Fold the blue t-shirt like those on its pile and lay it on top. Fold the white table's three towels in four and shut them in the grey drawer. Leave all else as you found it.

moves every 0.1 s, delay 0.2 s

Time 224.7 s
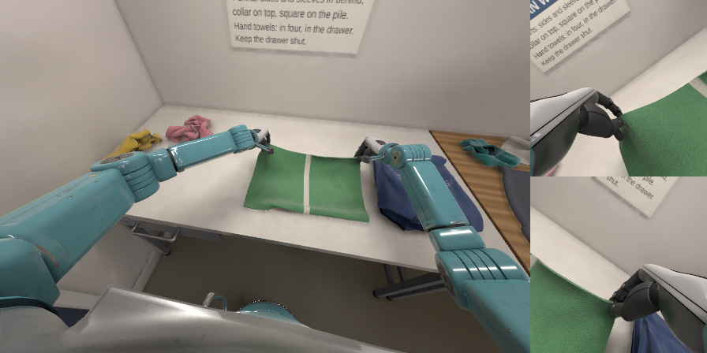C548 R591617380488594531517472594000t515539625i521550626m503549627e594584270 L501617392522595524483528406000t516441618i522432624m505463620e431568310 E510550

R502504506 L501504506
R501501502 L501501502501500500500
hold
hold
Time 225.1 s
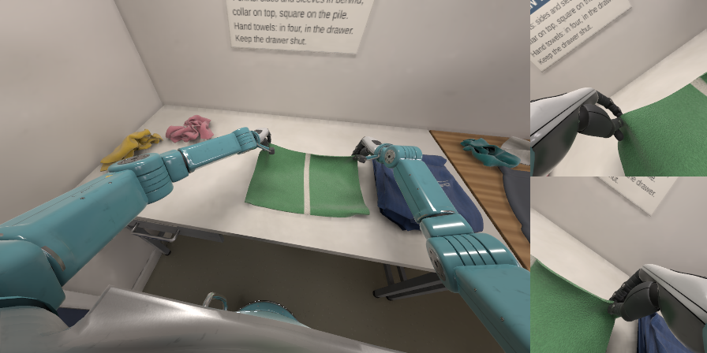C548 R592621385488594533517469594000t515539625i521550625m503549627e591581275 L502621398522594527484530406000t516441618i522432625m505463620e437569310 E510550

hold
R500500500
hold
R500496498 L500496498
R500491495501500500500 L500491495501500500500
R501486490 L499485491
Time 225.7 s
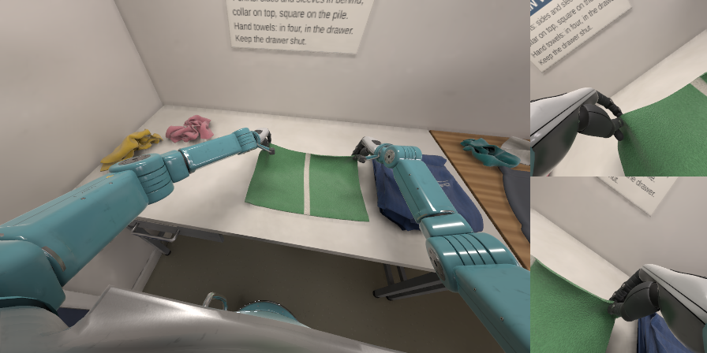C548 R592621385488594533517469594000t515539625i521550625m503549627e591581275 L502621398522594527484531406000t516441618i522432625m505463620e437569310 E510550

R501481487502500499500 L498481487502500499500e480496500
R500481484502500499500 L498480484502500499500
R500483482502500500500 L498483482502500500500
R500484480503500500500 L498485480502500500500
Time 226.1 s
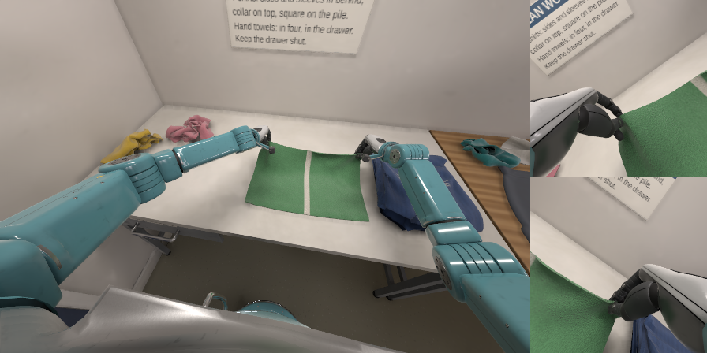C548 R592615382489593535517467593000t515539625i521550625m503549627e594584270 L501615394523593529484533407000t516441618i522432625m505463620e432568310 E510550

R499486479503500500500 L497486479503500499500
R498487477503500500500 L497487477503500499500
R497488475503500499500 L497489475503500499500
R497491474503500499500 L497491474503501499500
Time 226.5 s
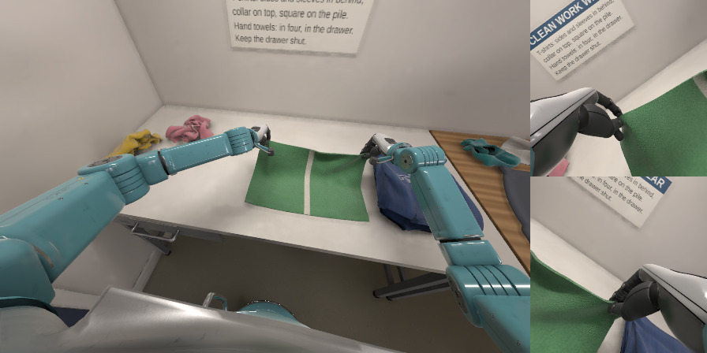C548 R592608374489592538517464592000t515539625i521550625m503549627e599588262 L500608386523592533484537408000t516441618i522432625m505463620e424568308 E510550

R497493474503500500500 L496492475503500500500e484501493
R496496475503499500500 L496496475503500500500e486502493
R497499476503499499500 L496499475503500500500e488505492
R497504476503500499500 L496504475502500499500e489508490
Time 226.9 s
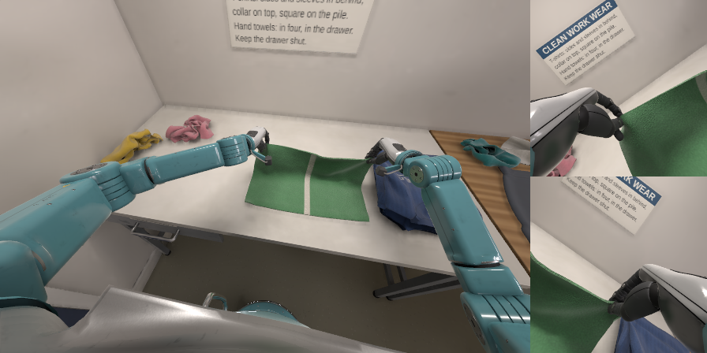C548 R591604363490590543517459590000t515539625i521550625m503549627e602592252 L499604376524590537485541410000t516441618i522432625m505463620e417570305 E510550

R497507476503500500500 L496507476502500499500e490509490
R496510476502500500500 L496510475502500500500e491510489
R496513476502500500500 L496512475503500500500e492511488
R497514477503500499500 L497513476503500499500
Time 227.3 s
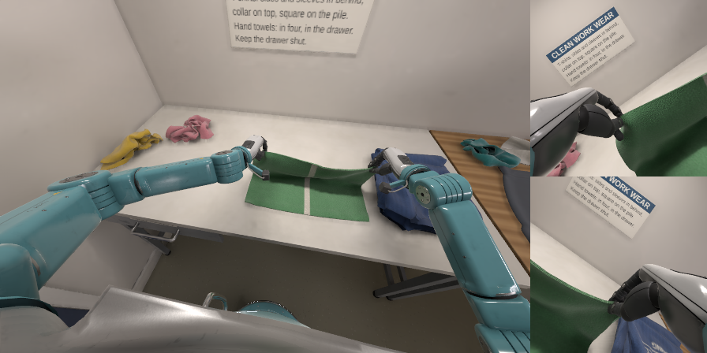C548 R590605352491588547516455588000t515539625i521550625m503549627e604595240 L497605365525588541485545412000t516441618i522432625m505463620e412573301 E510550

R497516478503500499500 L497515477503500499500
R497517479502500500500 L497516478
R497517480502500500500 L496516479502500500500
R497517482502500499500 L497516481503500500500
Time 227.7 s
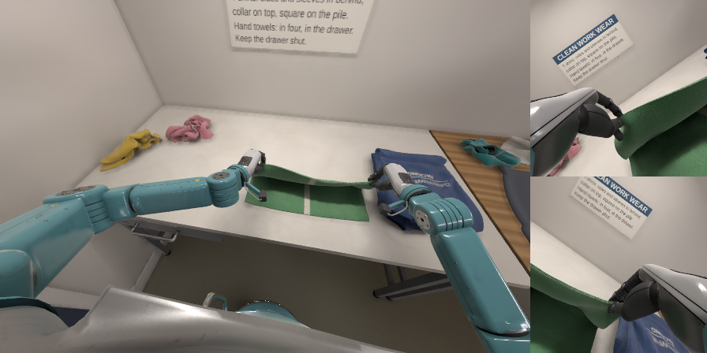C548 R588611343492586550515451586000t515539625i521550625m503549627e602598228 L496610355526586544485549414000t516441618i522432625m505463620e408578295 E510550

R497518483502500499500 L497517482
R497519483502500500500 L497519483502501500500
R497520484502500500500 L497521484e497508490
R498521485 L498523484502500500500e499508490
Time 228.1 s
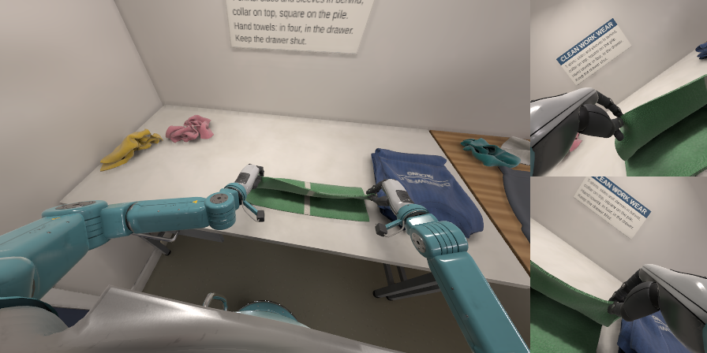C548 R587618335492585553515449585000t515539625i521550625m503549627e599600218 L495617347526584547486551415000t516441618i522432625m505463620e407583289 E510550

R498523486502500500500 L498523485
R499520489 L498520488501500499500
R498516492501500500500 L499516491501500499500
R499509496 L499510495
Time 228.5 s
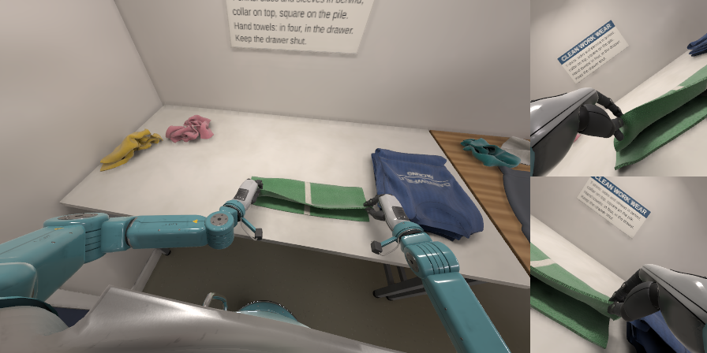C548 R586627328492583555515447583000t515539625i521550625m503549627e595601210 L494626340526583549485554417000t516441618i522432625m505463620e406586284 E510550

R500504498
R500501499
hold
hold
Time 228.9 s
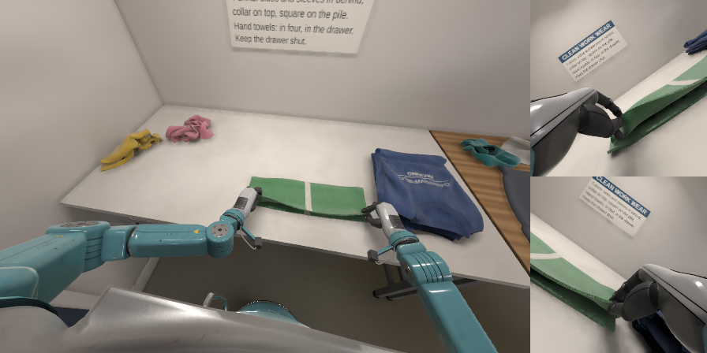C548 R586631326492583556515446583000t515539625i521550625m503549627e593602207 L493631337527582550486555417000t516441618i522432625m505463620e406589282 E510550

hold
L500496502
L501492503
L501488505
L501486507
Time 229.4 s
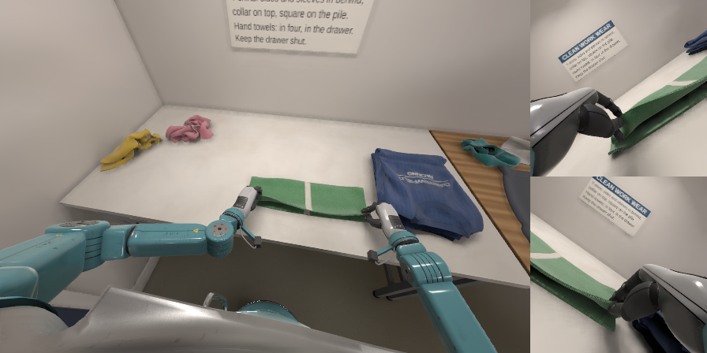C548 R586631326492583556515446583000t515539625i521550625m503549627e593602207 L493630338527582550486555417000t516441618i522432625m505463620e406588282 E510550

L501486509
L502488510
L502492510
L502495511e502495508
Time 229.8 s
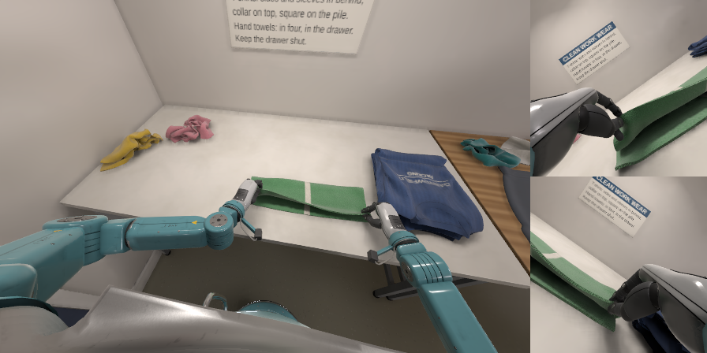C548 R586631326492583556515446583000t515539625i521550625m503549627e593602207 L494624341527583550486554417000t516441618i522432625m505463620e406587284 E510550

L502498514
L502499515
L501501510501500500500
L500502504
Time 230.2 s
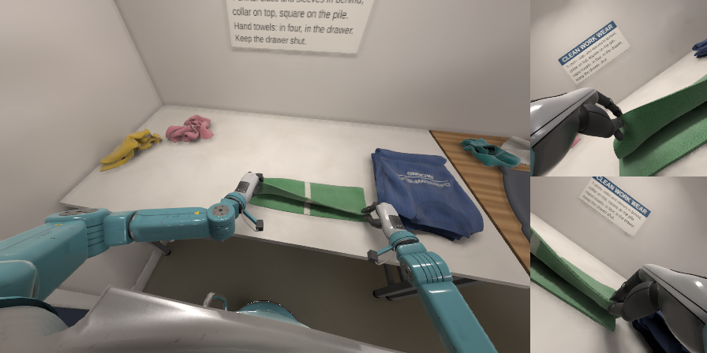C548 R586631326492583556515446583000t515539625i521550625m503549627e593602207 L495622346527583550486554417000t516441618i522432625m505463620e407585287 E510550

L499506500502500500500
L499509497502500500500
L499513493502500499500
L498515490502500499500
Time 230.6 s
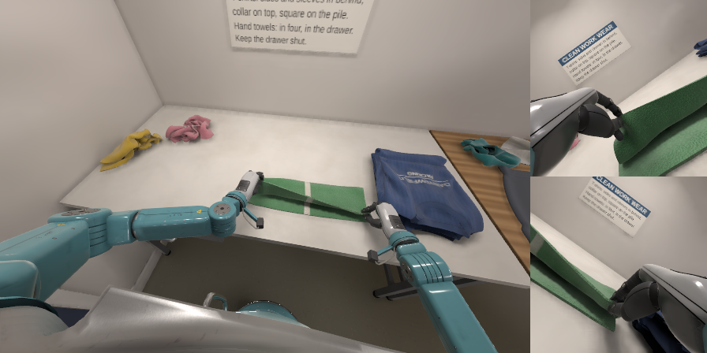C548 R586631326492583556515446583000t515539625i521550625m503549627e593602207 L495624348527581552485556419000t516441618i522432625m505463620e408585287 E510550

L498514488502500500500
L498510489502500500500
L499506494
hold
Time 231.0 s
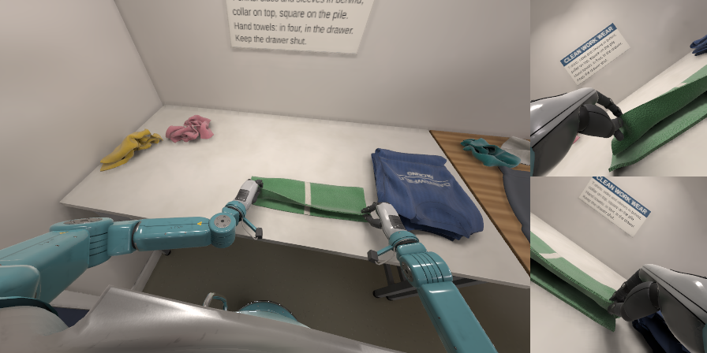C548 R586631326492583556515446583000t515539625i521550625m503549627e593602207 L494629344527580554486558420000t516441618i522432625m505463620e408588284 E510550

hold
hold
hold
R501493504 L501494502499500500500e499495506
R501486508499500500500 L501487506498500500500
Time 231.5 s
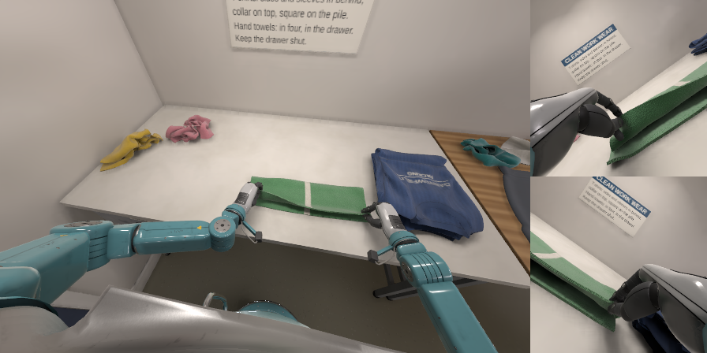C548 R586631326492583556515446583000t515539625i521550625m503549627e593602207 L494630343527580554486559420000t516441618i522432625m505463620e407589282 E510550

R502478512497500500500 L501479510496500501500
R503474516496500501500 L502474513495500501500
R503473518496500501500 L503473516495500501500
R504475519497500501500 L503476517495500501500
